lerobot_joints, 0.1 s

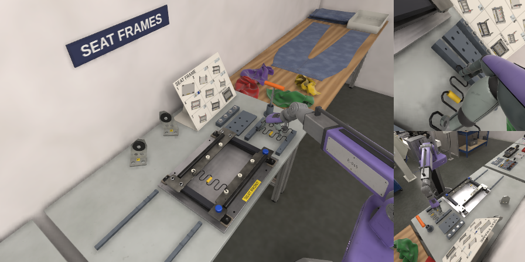R joints 38 78 114 21 -46 -49, 620 -369 45, -1 -13 -99, 100 -2 -1, 83, tips 15 0 122, 21 99 121, 4 97 123, -8 31 78, -18 32 70. Torso joints 716. Base. Camera 271 643 999, 48 -56 -68, -79 -62 -4
{"j1.pos": 37.6, "j2.pos": 78.5, "j3.pos": 113.5, "j4.pos": 21.4, "j5.pos": -46.3, "j6.pos": -49.3, "grip.pos": 89, "thumb_x.pos": 15.2, "thumb_y.pos": 0.1, "thumb_z.pos": 122.0, "index_x.pos": 21.0, "index_y.pos": 98.7, "index_z.pos": 120.6, "middle_x.pos": 3.9, "middle_y.pos": 97.4, "middle_z.pos": 123.1, "ring_x.pos": -8.3, "ring_y.pos": 31.1, "ring_z.pos": 78.1, "little_x.pos": -18.3, "little_y.pos": 32.1, "little_z.pos": 70.3, "t1.pos": 716.1, "forward.pos": 0.0, "left.pos": 0.0, "turn_left.pos": 0.0}

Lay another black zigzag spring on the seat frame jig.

{"j1.pos": 37.6, "j2.pos": 77.4, "j3.pos": 116.5, "j4.pos": 21.8, "j5.pos": -45.3, "j6.pos": -49.8, "grip.pos": 90, "thumb_x.pos": 15.2, "thumb_y.pos": 0.5, "thumb_z.pos": 121.8, "index_x.pos": 21.1, "index_y.pos": 99.4, "index_z.pos": 120.6, "middle_x.pos": 3.8, "middle_y.pos": 97.2, "middle_z.pos": 123.1, "ring_x.pos": -8.3, "ring_y.pos": 31.0, "ring_z.pos": 77.8, "little_x.pos": -18.1, "little_y.pos": 32.2, "little_z.pos": 70.6, "t1.pos": 716.2, "forward.pos": -0.2, "left.pos": 0.0, "turn_left.pos": 0.0}
